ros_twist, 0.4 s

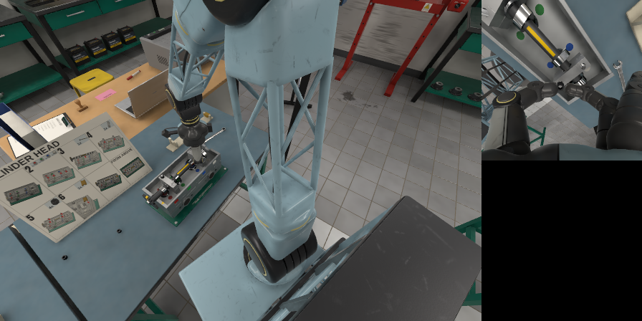R 500 -24 153, 0 0 -100, 88 -47 0, 12, tips 0 -19 157, 30 123 158, 0 17 160, -30 124 157. Base. Camera 0 158 779, 48 -37 -79, -61 -79 0

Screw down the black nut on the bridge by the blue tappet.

twist: {linear: {x: 0.000, y: -0.002, z: 0.000}, angular: {x: 0.00, y: 0.00, z: 1.63}}
gripper: {position: 0.013}
thumb: {thumb_x: 0.000, thumb_y: 0.000, thumb_z: 0.000}
index: {index_x: 0.000, index_y: 0.000, index_z: 0.000}
middle: {middle_x: 0.000, middle_y: 0.000, middle_z: 0.000}
ring: {ring_x: 0.000, ring_y: 0.000, ring_z: 0.000}
cmd_vel: {linear: {x: 0.000, y: 0.000}, angular: {z: 0.000}}
